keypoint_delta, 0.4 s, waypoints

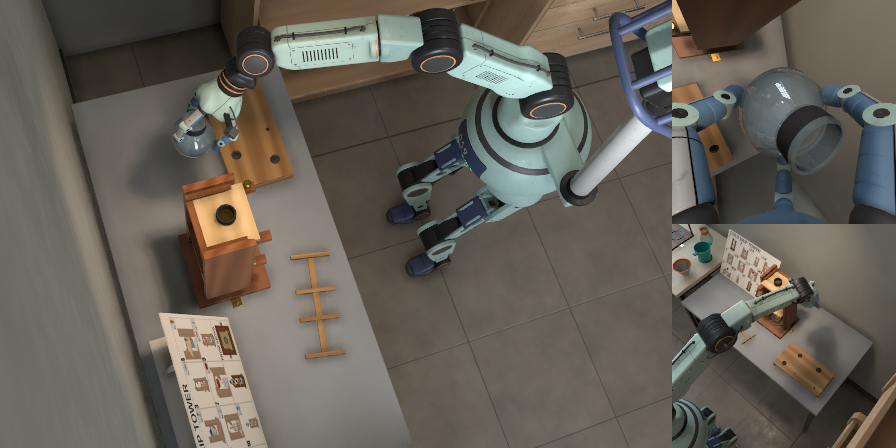R -75 1567 722, -45 84 -31, -87 -33 37, 82, tips 0 -50 146, 41 23 146, -43 24 146. Base. Camera 1945, 13 94 32, 99 -14 0

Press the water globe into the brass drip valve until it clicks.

R511427443485495506509497482t500533492i455475478m548476479 B501500500
